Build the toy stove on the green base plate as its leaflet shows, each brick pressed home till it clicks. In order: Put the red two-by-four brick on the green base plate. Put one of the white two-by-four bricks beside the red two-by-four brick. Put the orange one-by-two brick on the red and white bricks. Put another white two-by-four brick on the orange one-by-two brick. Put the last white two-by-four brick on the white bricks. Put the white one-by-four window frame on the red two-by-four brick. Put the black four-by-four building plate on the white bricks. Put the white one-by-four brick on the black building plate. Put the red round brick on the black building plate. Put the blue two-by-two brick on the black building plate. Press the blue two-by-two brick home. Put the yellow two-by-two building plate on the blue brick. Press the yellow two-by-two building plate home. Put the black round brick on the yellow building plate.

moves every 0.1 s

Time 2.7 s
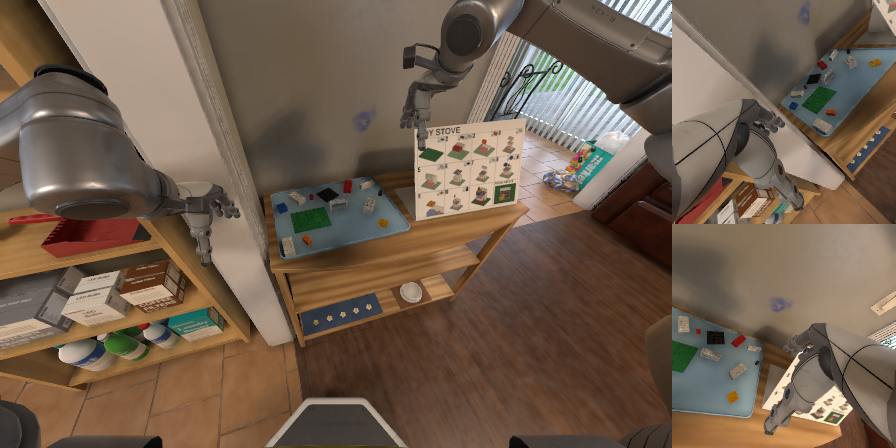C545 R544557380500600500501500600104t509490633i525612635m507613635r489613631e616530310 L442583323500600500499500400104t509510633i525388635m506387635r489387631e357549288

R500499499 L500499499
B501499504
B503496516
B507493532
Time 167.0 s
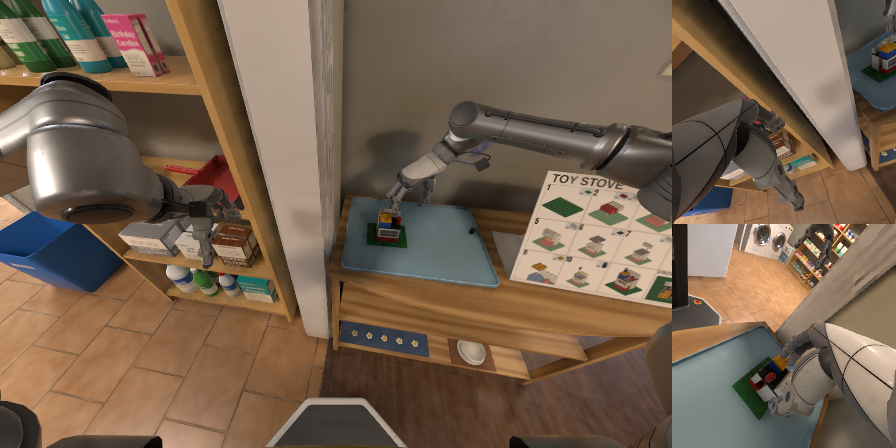C545 R552606371499600501403499475060t513514634i525592635m507587635r489543572e622542307 L442584323500600500499500400104t509510633i525388635m506387635r489387631e357550288

R533503502499471499500t502510500i500489500m500489500e486508512
R535504502499471499500t501509500i500489500m500489500e485507512
R538505502499472499500t501509500i500489500m500495500
R541506502500474499500t501507500i500489500m500495500
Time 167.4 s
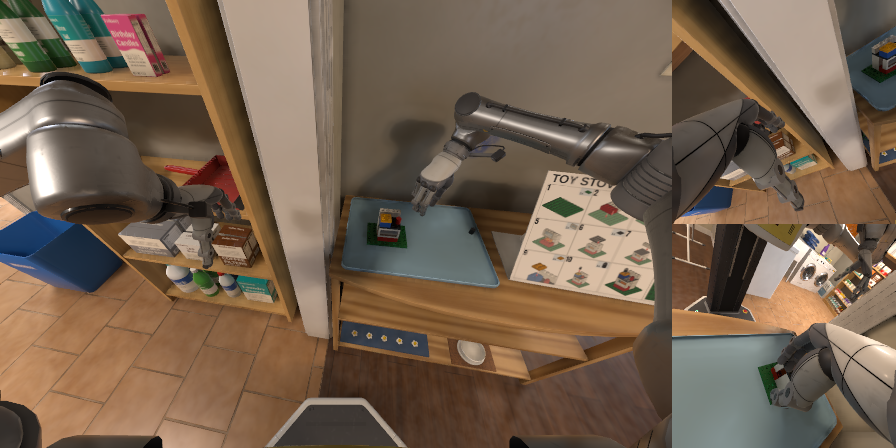C545 R565607372499600500417499444038t514524634i525580635m507576635r489543572e618545311 L442584323500600500499500400104t509510633i525388635m506387635r489387631e357550288

R546508503500477499500t500502500i500498500
R549510503500481498500t501515496i499493498m500489497r500500497
R551511503500487498500t500500501i500498500m500499500r500500499e494506506
R552513503t500502500i500498500m500499500
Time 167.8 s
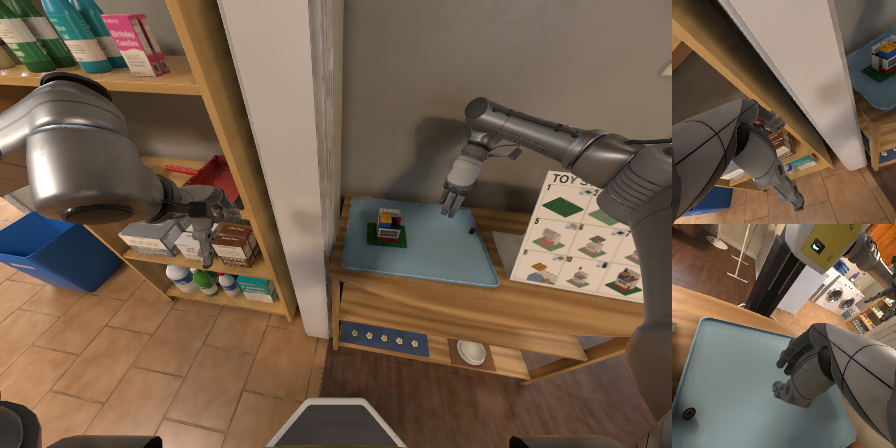C545 R587612374499600500436499423023t516532633i525572635m507570634r489543570e616548312 L442584323500600500499500400104t509510633i525388635m506387635r489387631e357550288

R553514503t500511497i500493499m499495499r500500499
R551516502t500498500i501500500m500502500r500500501
R545516502m500503501
R537516502i500504501
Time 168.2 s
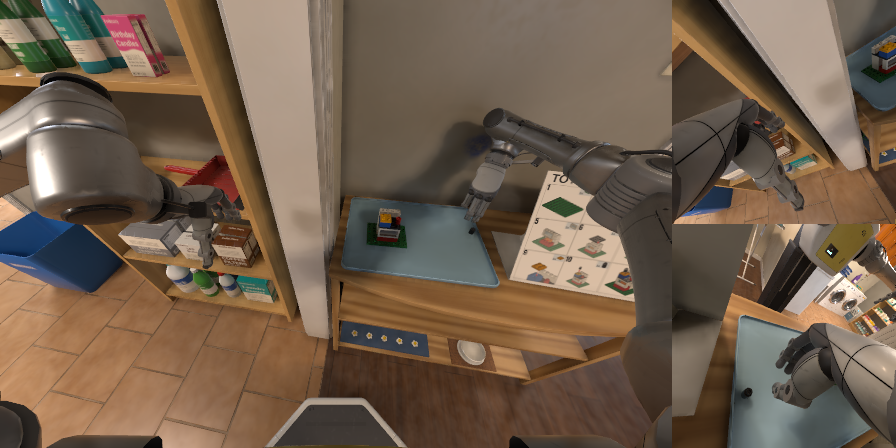C545 R607619375499600500436499423025t515531633i526572635m507572635r489543571e615553313 L442584323500600500499500400104t509510633i525388635m506387635r489387631e357550288

R526514501
R516512500
R508509499
R503504498500499499500
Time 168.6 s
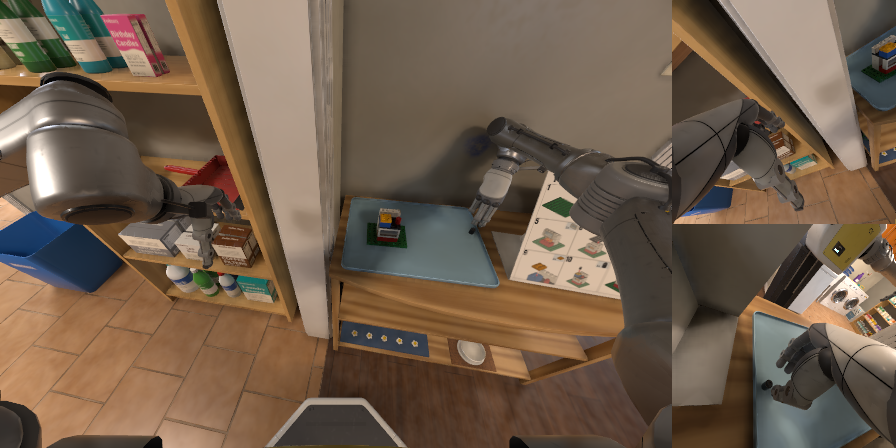C545 R613623376499600500436499423027t515529634i525572635m507572635r489543571e612557315 L442584323500600500499500400104t509510633i525388635m506387635r489387631e357550288

hold
hold
hold
hold
R499499499
